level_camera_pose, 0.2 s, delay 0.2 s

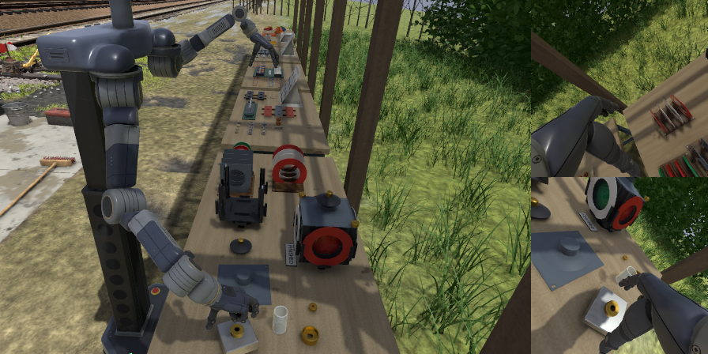R -55 759 598, 0 100 0, 91 0 41, 96, tips 15 -12 123, 24 105 124, 6 106 125, -10 40 66, -21 39 59. L 4 306 1617, 0 100 0, -100 0 2, 96, tips 15 12 123, 21 -106 124, 4 -106 125, -13 -107 122, -28 -104 102. Base. Camera 841, 2 48 87, 100 -5 0
R486690400500600500591500541096t500500500i500500500m500500500r500500500l500500500 L501576654500600500400500502096t500500500i500500500m500500500r500500500l500500500 B500500500

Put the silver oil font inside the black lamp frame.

R490696398500600500592500540096m499500500
